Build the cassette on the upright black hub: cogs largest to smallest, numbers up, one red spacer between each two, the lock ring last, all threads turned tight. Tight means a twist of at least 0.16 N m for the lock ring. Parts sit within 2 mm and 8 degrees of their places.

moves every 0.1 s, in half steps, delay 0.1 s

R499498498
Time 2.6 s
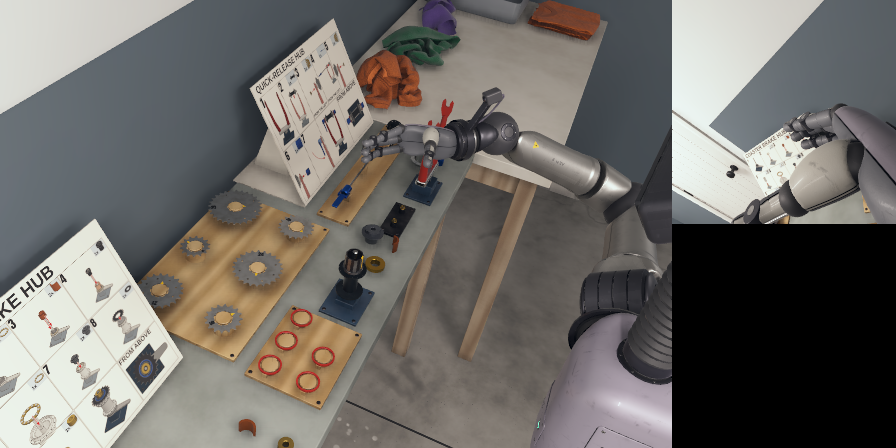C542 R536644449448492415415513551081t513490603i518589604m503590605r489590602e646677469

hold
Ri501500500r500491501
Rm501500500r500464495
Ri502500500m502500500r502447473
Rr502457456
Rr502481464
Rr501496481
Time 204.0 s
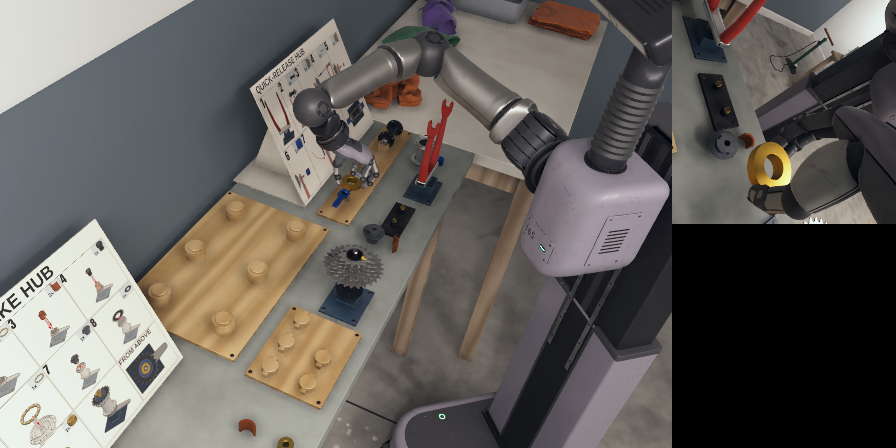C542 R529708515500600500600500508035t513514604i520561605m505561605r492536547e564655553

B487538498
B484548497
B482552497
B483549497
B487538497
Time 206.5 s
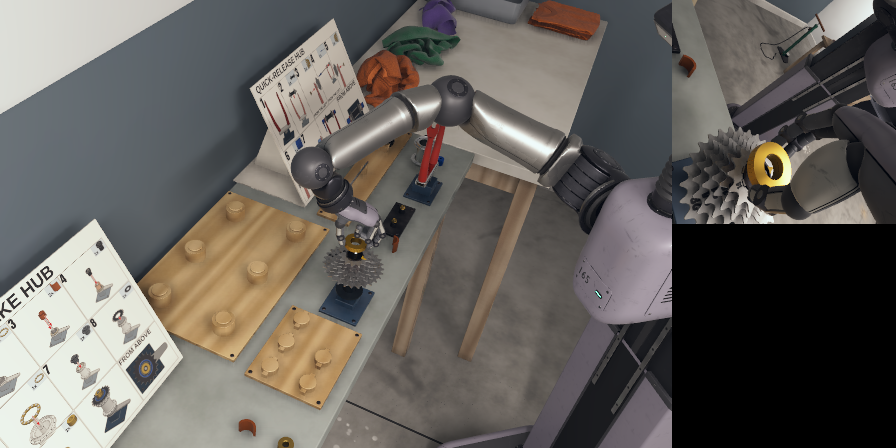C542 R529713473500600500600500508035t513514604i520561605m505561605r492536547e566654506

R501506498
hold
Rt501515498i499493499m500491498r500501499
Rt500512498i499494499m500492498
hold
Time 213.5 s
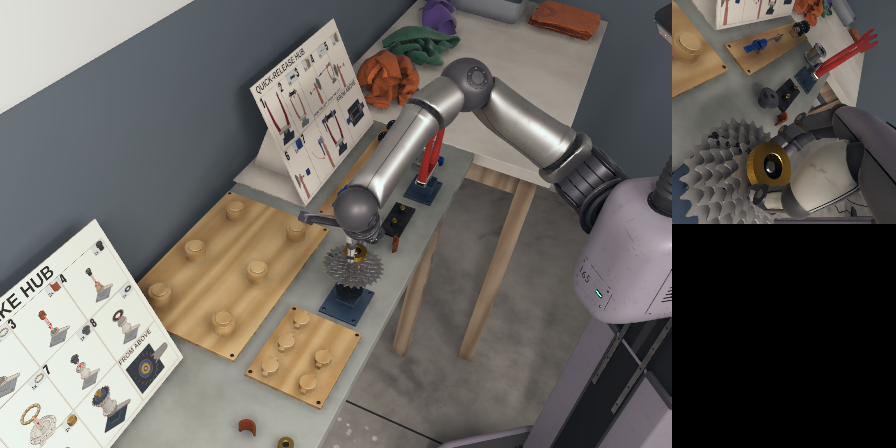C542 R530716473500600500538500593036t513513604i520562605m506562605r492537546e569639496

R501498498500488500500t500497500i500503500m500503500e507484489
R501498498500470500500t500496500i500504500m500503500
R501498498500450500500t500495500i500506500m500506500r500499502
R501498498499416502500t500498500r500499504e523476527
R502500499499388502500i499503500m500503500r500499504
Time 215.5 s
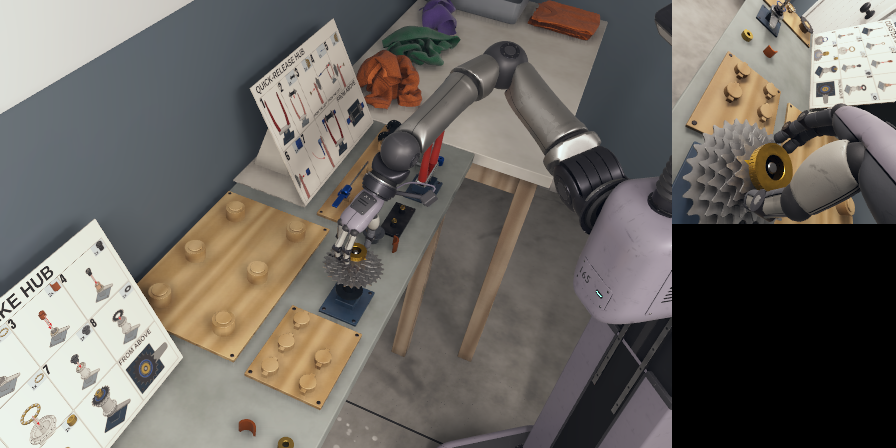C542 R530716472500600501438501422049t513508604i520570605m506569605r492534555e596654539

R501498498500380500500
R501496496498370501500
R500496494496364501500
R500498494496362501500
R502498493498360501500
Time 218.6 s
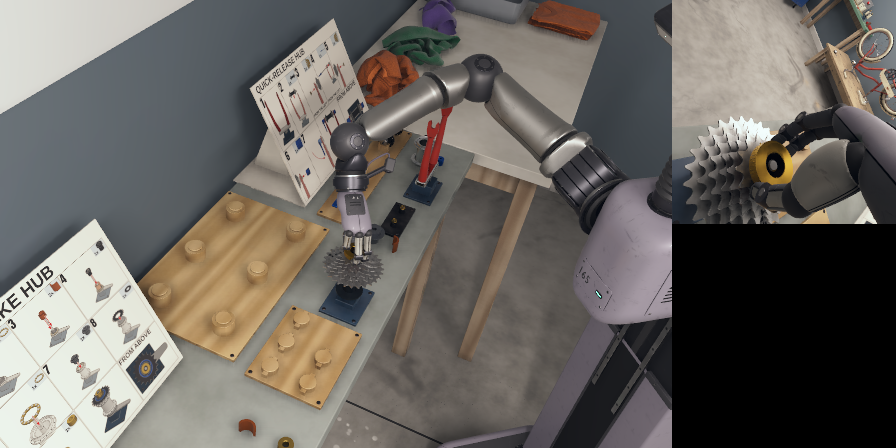C542 R530716473500600502497502400035t512516604i521563605m504563605r492534551e588654534

R501498498499622502500t503517496m501490497r500500498
R501498498499610502500t502516496i498490498r500501498
R501498498499600502500t502516497
R503498497498592501500t502516497m500491498r500501498e513428479
R503500497500592500500e501456483
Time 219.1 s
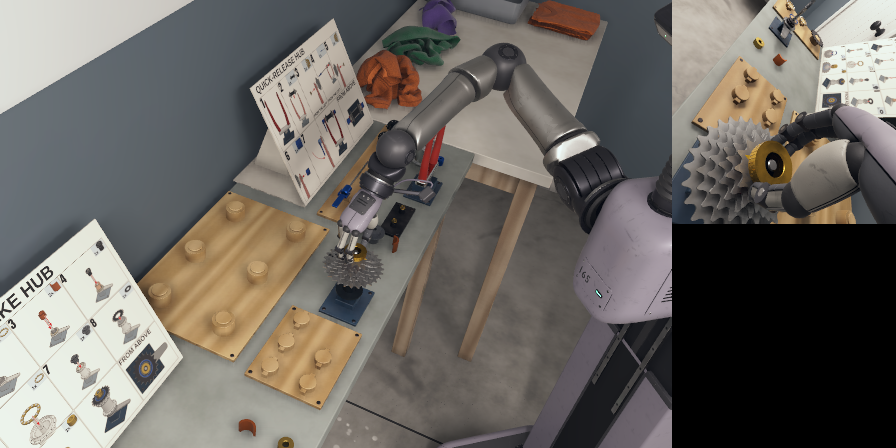C542 R530716472500600501425500433035t513515604i520563605m505563605r492535548e597648537

R503500497500598500500t502518496r500501499e487482485
R502498499500608500500
R500498500499620502500
R500498500501630502500t504516496m500490497
R501498498501636502500
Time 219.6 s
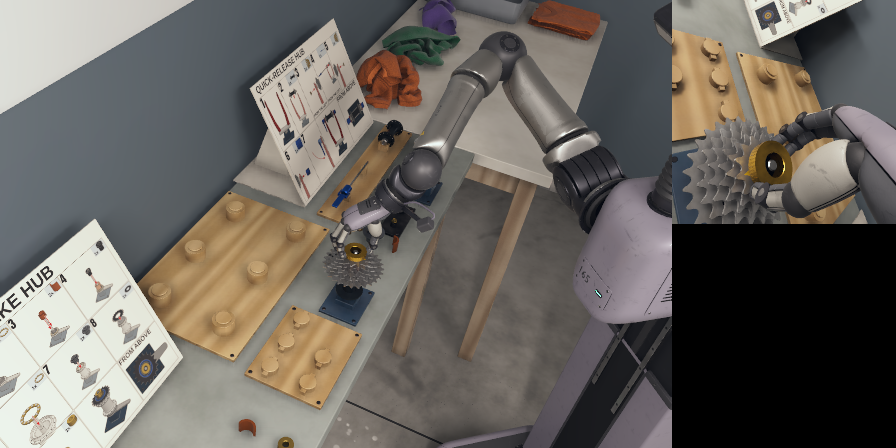C542 R530716473501600500400501508035t513516604i520563605m505563605r492536547e590640529

R501498498501638502500e425460391
R501498498501638502500t502519496
R501498498501638502500
R501498498501638502500t502520495i498490498m500490497e444502406
R501498498501638502500
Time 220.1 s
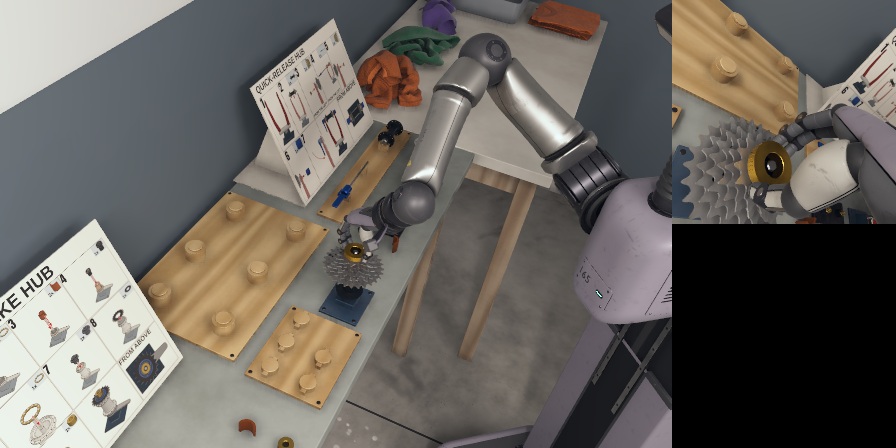C542 R530716472500600500455500589035t514515604i520563605m505562605r492536547e576634506

R501498498501638502500t502520496e458526436
R501498498500634500500m500491498e469518438
R501498498500598500500e483506451
R501498498500556500500t502519496
Rt502518496i499491498
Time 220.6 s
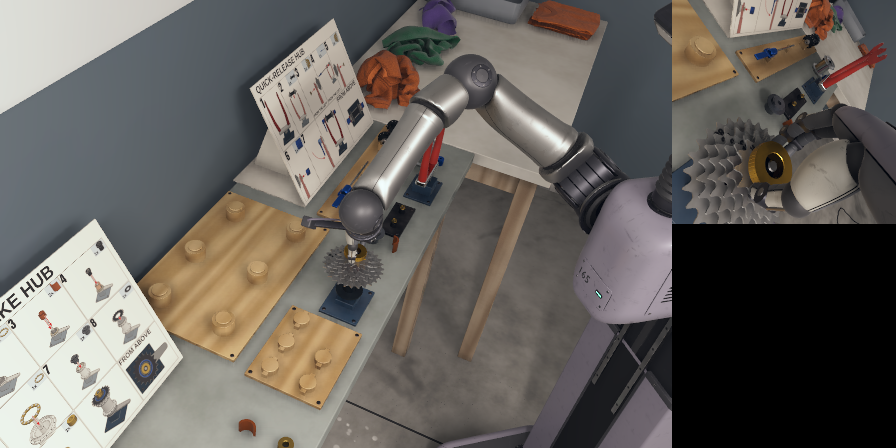C542 R530716472500600501536499593035t513515604i520563605m505563606r492536547e570637494

Rt502517497i499491499
Rt502516497m500491498
R502498499501500502500
Ri499492499m500492498
Rt502515497
Rt501512498i499494499m500494498
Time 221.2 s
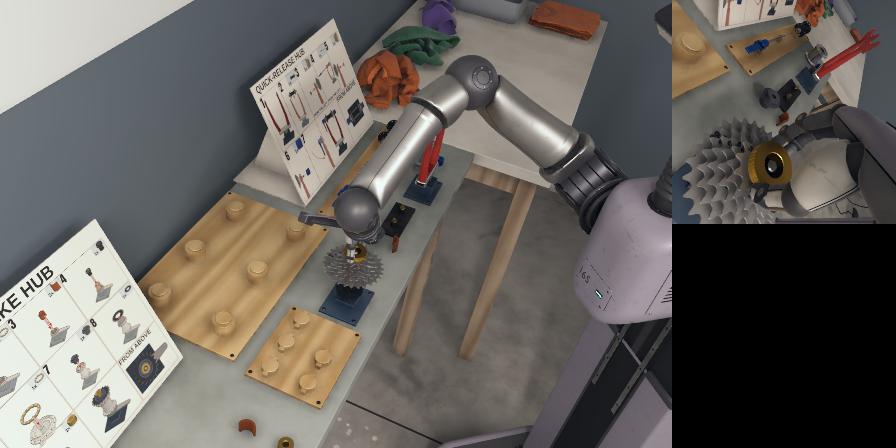C542 R530716472500600500538500592035t513515604i520563606m505563606r492536547e570637494

R501498498500498500500t500504499i499498499m500498499
Rt500499500i500501500m500501500
R501498498500494500500t500498500i500502500m500502500
R501498498500490500500t500497500i500503500m500503500
R502498499500472500500t500496500i500504500m500504500
R502498499500452500500t500496500i500505500m500505500r500499503
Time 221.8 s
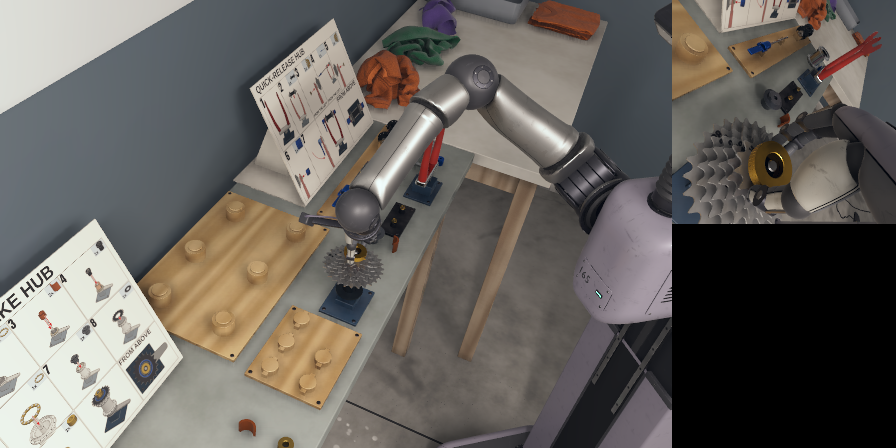C542 R530716472500600500534500594041t513512604i520566605m505566606r492536547e570636494

R502498499500420500500i500503500r500499504
R502498499500392500500m500502500r500499504e531472539
R503498497500372500500r500499505
R503498497500364500500r500499504e546482576
R503498497500362500500r500499503
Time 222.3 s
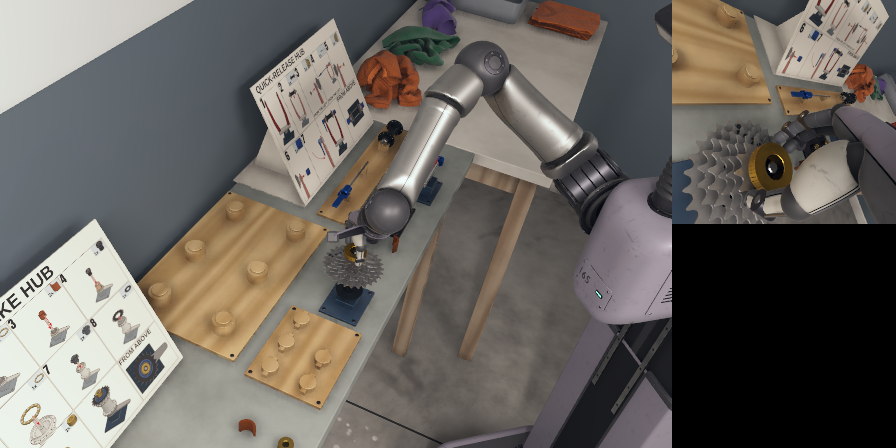C542 R530716472500600500466500594048t513509604i520570605m505570606r492534553e577631503

R501498498500362500500
R501498498500362500500r500500501e563522613
R503498497501362502500
R504500499501364502500
R503500497500364500500
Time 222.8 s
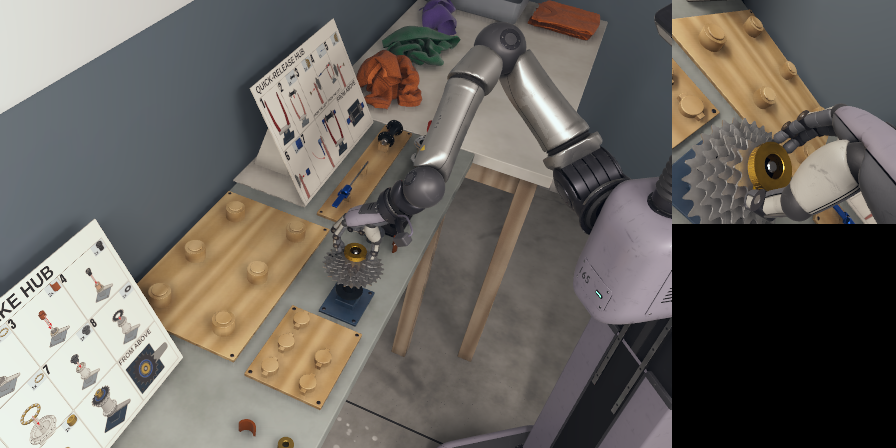C542 R530716472501600500402501520049t513509604i520570605m505570606r492534555e591635525

R501500498500380500500e544510541
R499498496501400502500
R497498497499416504500e514528527
R497498497501420502500m500499500e506578548
R498498499501414502500
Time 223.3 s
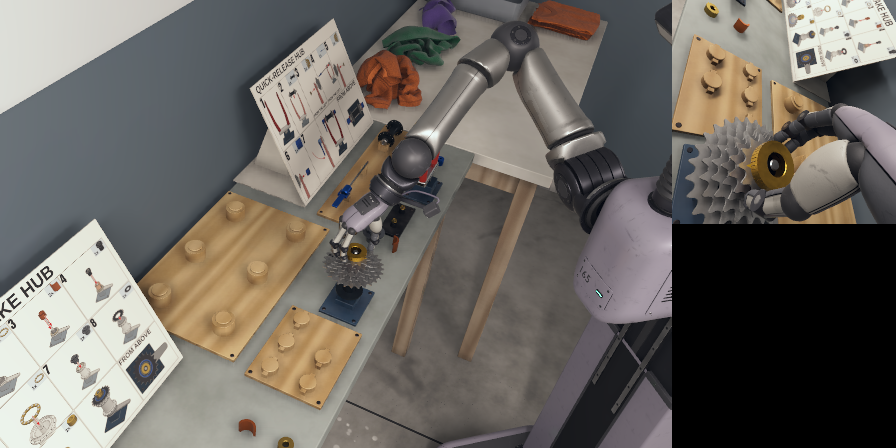C542 R530716472500600500418500443049t513509604i520570605m505570606r492534555e597641534

R501498502500408500500
R502498501500400500500m500500499
R503498497500386500500
R501498496498374501500m500501500
R501498496498366501500
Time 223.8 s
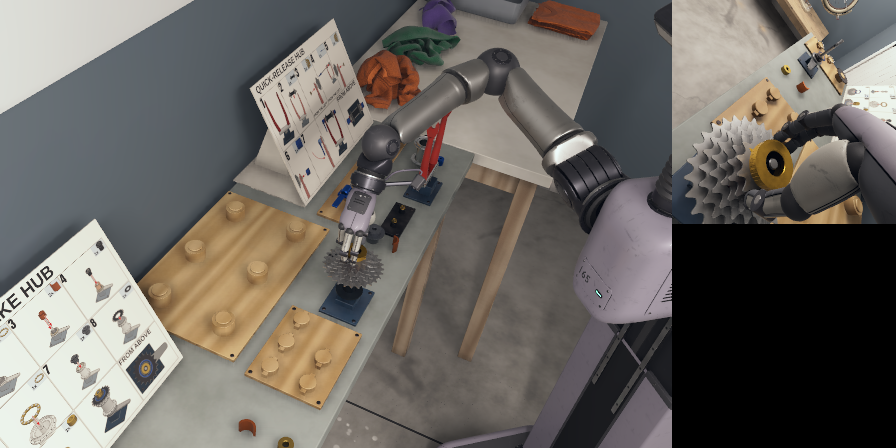C542 R530716473501600501476502403048t513509604i520570605m505569605r492534555e590654535

R501498496496362501500
R503498495498362501500
R503498495498360501500
R503498495500362500500
R501500498500362500500
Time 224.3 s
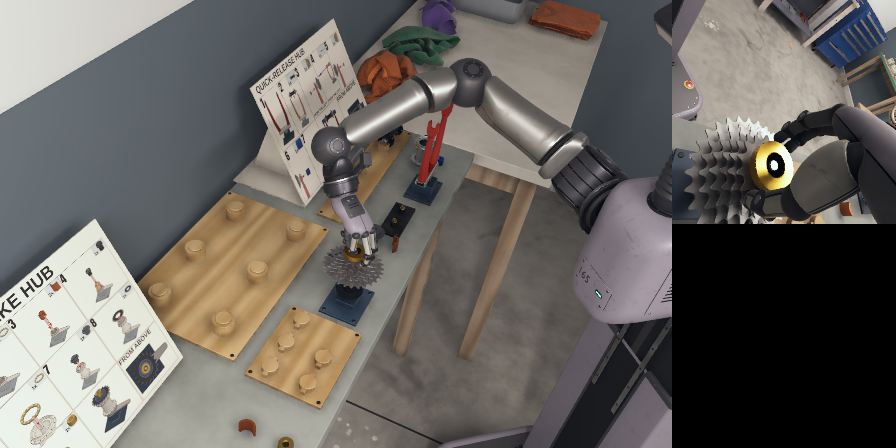C542 R530716472500600500570500428049t513509604i520570605m505570605r492534555e573653518

R501498498500362500500e454502418
R502498499500378500500
R504498499500418500500
R502498499500460500500
hold
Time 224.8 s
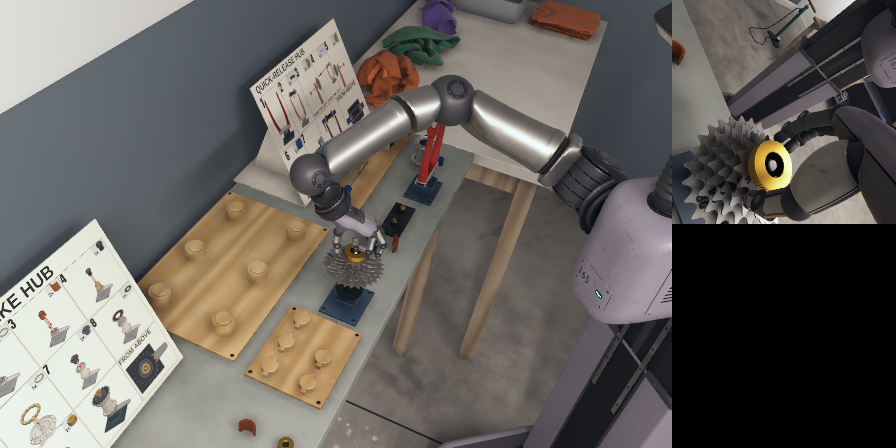C542 R530716472500600500600500505049t513509604i520570605m505570605r492534555e566653505

R502498499
hold
hold
Rt500505500i500495500m500495500
R502498499502504501500
R502498499502506501500t500505500i500495500m500495500
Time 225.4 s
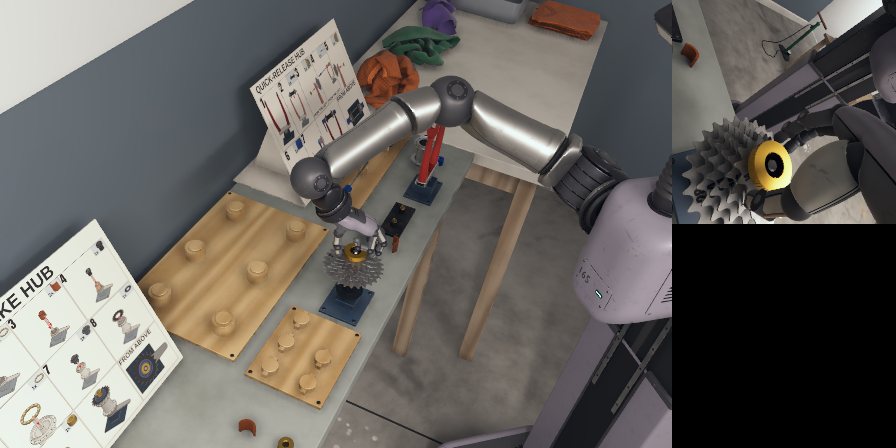C542 R530716472500600499600500508044t513511605i520567605m505568605r492534555e566653505

R502498499500512500500t500504500i500495500m500495500
R504498499500528500500t500504500m500495500
R502498499500550500500t500503500i500498500m500499500
R502498499501584502500t501511498i499495499m500496498r500500499
R502498499501612502500t502518496i499492498m500493497r500500497
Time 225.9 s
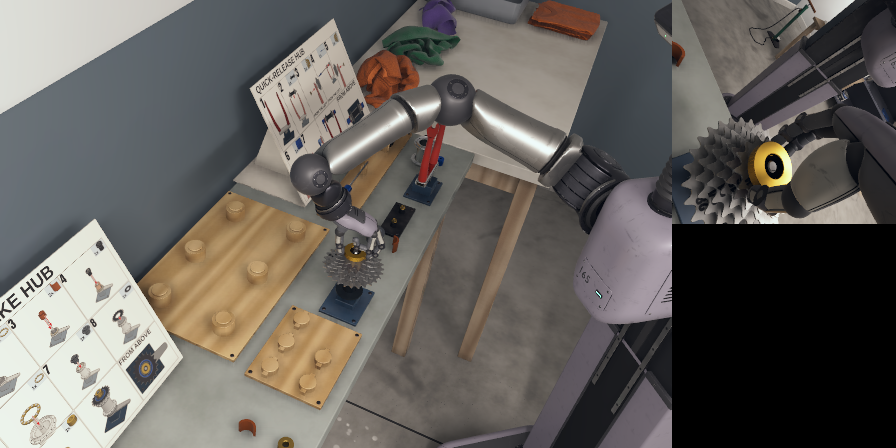C542 R530716472500600500599500487038t512513605i520563606m505564606r492534555e568653509

R502498499500630500500t503520496i499491498m500491497
R502498499498636501500t503520496i499489498m500489498e562506594
R503498497498638501500r500500498
R504498499498638501500r500500498
R502498499498638501500t503519496r500500498
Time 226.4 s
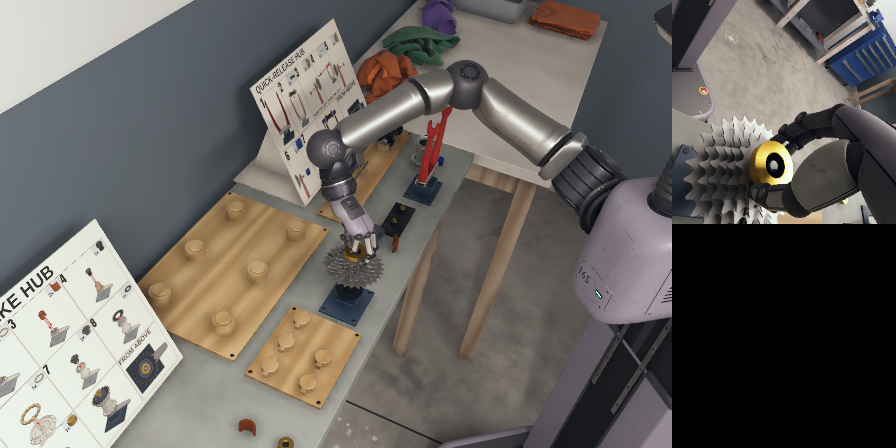C542 R530716472499600501547501412035t512516604i521563605m505563605r492534552e581653527

R502500499500638500500t503517496i498490498m500491497r500500498
R501500498500630500500t503516496i498490498r500500498e574506557
R501500498499620502500t503512498i498492499m500493498r500501498
R501498498499604502500t503514497i498491498m499492498r500501498e544460514
R501498498499590502500t503516497m499491498
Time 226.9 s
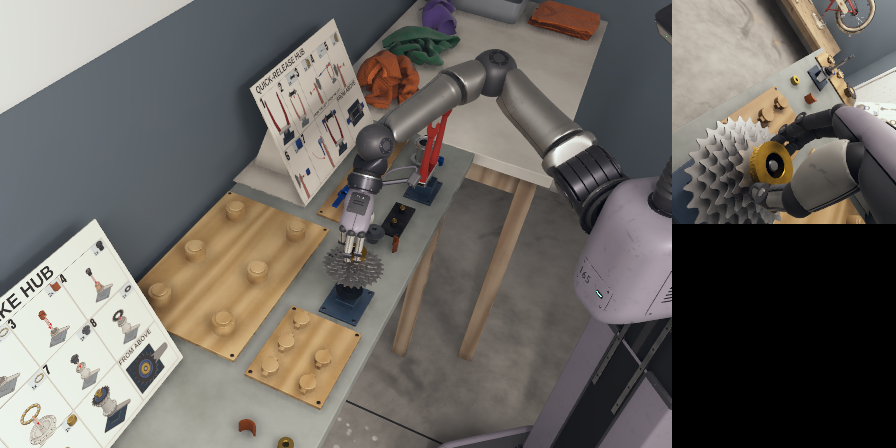C542 R530716472500600501454501411035t513515604i520563605m505564605r492535548e595652538

R501498498501578502500m500491498r500501499
R501498498500572500500t503517496i499490498
R504498499500570500500
R504500499498574501500
R504500499498576501500
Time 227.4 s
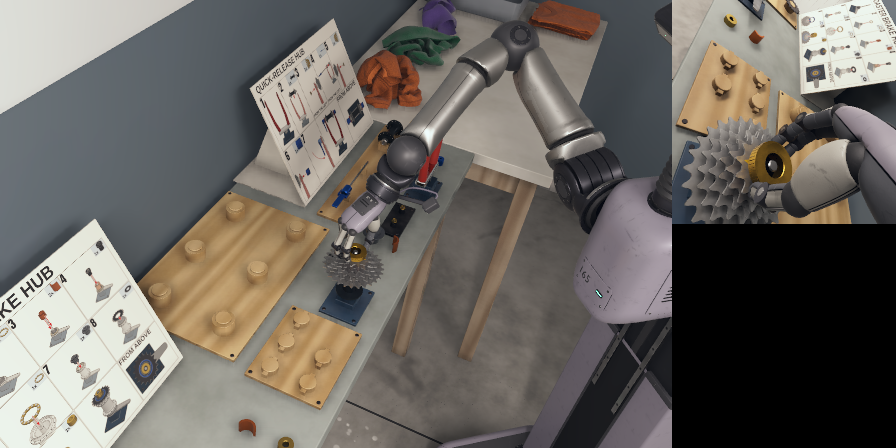C542 R530716472500600501413501450035t513516604i520563605m505563605r492536547e596631526

R502498499498580501500t502516497
R502498499498596501500
R501498498500616500500
R501498498501632502500
R501498498501638502500
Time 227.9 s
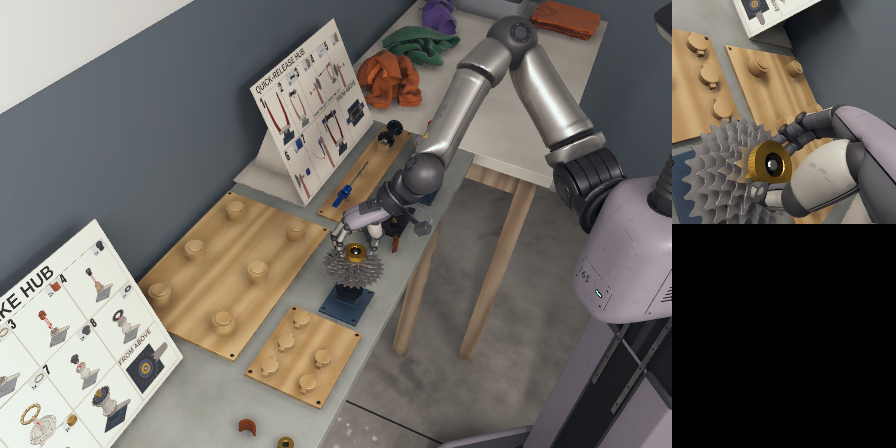C542 R530716472500600500401500517035t513516604i521563605m505563605r492536547e588629517

R501498498501640502500
R502498499501640502500e443504402
R502498499501638502500
R504500499501638502500t502516497i498492499m500493498e451528429
R503500497501638502500
